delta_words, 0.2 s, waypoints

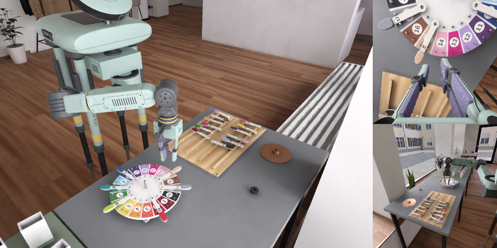R -63 604 711, 0 100 0, -93 0 37, 24. Base. Camera 690, 0 55 83, 100 1 0

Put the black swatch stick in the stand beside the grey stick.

R right 57 down 4 away 32 ccw 21 B500500500
